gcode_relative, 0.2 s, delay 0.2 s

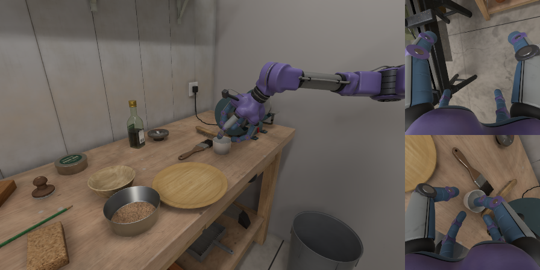R 595 -574 115, 53 -25 -81, -42 -91 0, 90, tips 0 -55 179, 17 0 179, 1 55 179, -37 0 179. L 467 413 332, 41 15 -90, 15 -98 -9, 195, tips 0 110 179, 110 0 179, 0 -110 179, -110 0 179. Camera 565 177 402, 16 -91 -38, -98 -18 1

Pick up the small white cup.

T1 G91 G1 X-1.9 Y-2.8 Z-1.1 A-0.1 B-0.2 C0.0 S89.8
T2 G91 G1 X0.0 Y0.1 Z0.0
